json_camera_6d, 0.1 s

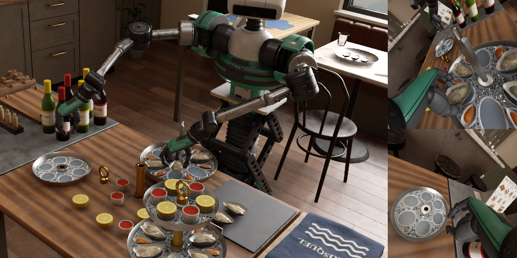R -475 9 1878, -8 88 47, -92 12 -38, 16, tips 15 31 124, 24 62 125, 7 62 125, -10 40 66, -21 39 60. L -63 126 1781, -8 88 47, 99 14 -9, 49, tips 15 -15 124, 24 -79 125, 7 -78 125, -10 -41 60, -21 -40 54. Base. Camera 1061, 9 -88 -46
{"right": {"position": [-0.475, 0.009, 1.878], "rotation": [0.387, 0.466, -0.796, -0.918, 0.116, -0.379], "gripper": 0.016, "thumb": [0.015, 0.031, 0.124], "index": [0.024, 0.062, 0.125], "middle": [0.007, 0.062, 0.125], "ring": [-0.010, 0.040, 0.066], "little": [-0.021, 0.039, 0.060]}, "left": {"position": [-0.063, 0.126, 1.781], "rotation": [0.140, -0.459, 0.878, 0.987, 0.136, -0.086], "gripper": 0.049, "thumb": [0.015, -0.015, 0.124], "index": [0.024, -0.079, 0.125], "middle": [0.007, -0.078, 0.125], "ring": [-0.010, -0.041, 0.060], "little": [-0.021, -0.040, 0.054]}, "base": [0.000, 0.000, 0.000]}

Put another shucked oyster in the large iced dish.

{"right": {"position": [-0.474, 0.008, 1.877], "rotation": [0.387, 0.466, -0.795, -0.918, 0.115, -0.379], "gripper": 0.016, "thumb": [0.015, 0.031, 0.124], "index": [0.024, 0.062, 0.125], "middle": [0.007, 0.062, 0.125], "ring": [-0.010, 0.040, 0.066], "little": [-0.021, 0.039, 0.059]}, "left": {"position": [-0.064, 0.134, 1.784], "rotation": [0.135, -0.451, 0.882, 0.987, 0.138, -0.080], "gripper": 0.034, "thumb": [0.015, -0.020, 0.123], "index": [0.024, -0.076, 0.125], "middle": [0.007, -0.076, 0.124], "ring": [-0.010, -0.041, 0.060], "little": [-0.021, -0.040, 0.054]}, "base": [0.000, 0.000, 0.000]}
